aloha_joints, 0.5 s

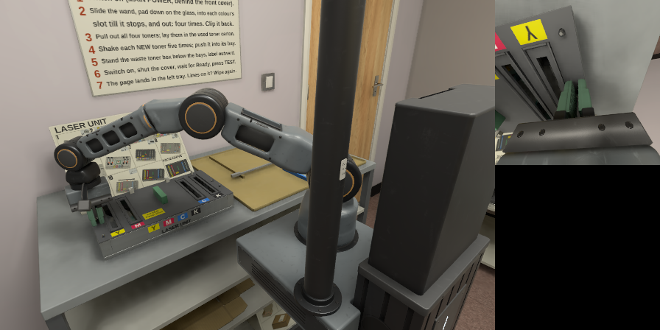R joints -50 56 56 0 68 -130, 453 461 73, 0 0 -100, 1 100 0, 8. Torso joints 496. Base. Camera -308 491 495, 75 -52 -40, -59 -81 -4
[-0.864, 0.982, 0.973, 0.002, 1.185, -2.263, 0.08, 0.496, 0.000, 0.000, 0.000]

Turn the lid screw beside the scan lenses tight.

[-0.869, 1.045, 0.857, 0.000, 1.240, -1.273, 0.00, 0.496, 0.000, 0.000, 0.000]
